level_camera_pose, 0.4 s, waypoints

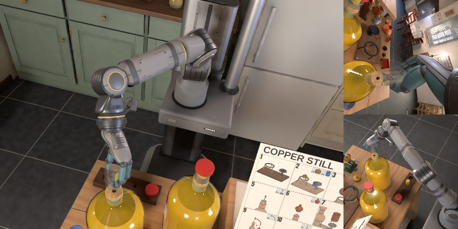R -74 577 373, -26 95 -17, 55 0 -84, 35, tips 13 15 104, 17 63 105, 3 61 105. Base. Camera 970, 8 70 71, 99 -11 0
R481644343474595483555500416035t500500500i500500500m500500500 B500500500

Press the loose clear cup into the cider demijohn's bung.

R481647344474595483555500416020t501514497i500490498m500496499
